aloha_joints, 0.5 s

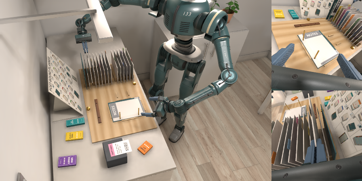R joints 62 75 -89 60 -19 64 -105, 482 -475 193, 44 70 -56, 85 -53 0, 3. L joints 51 45 -72 72 136 -45 97, 548 146 149, 24 -85 -46, -95 -30 7, 110. Torso joints 491. Base. Camera 1266 677 1199, -53 -46 -72, -67 74 2
[0.892, 0.779, -1.253, 1.254, 2.367, -0.786, 1.686, 1.00, 1.081, 1.308, -1.555, 1.043, -0.340, 1.114, -1.837, 0.02, 0.491, 0.000, 0.000, 0.000]

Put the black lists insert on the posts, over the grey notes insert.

[0.892, 0.779, -1.253, 1.254, 2.367, -0.786, 1.686, 1.00, 1.200, 1.431, -1.412, 1.204, -0.313, 1.192, -1.647, 0.00, 0.491, 0.000, 0.000, 0.000]
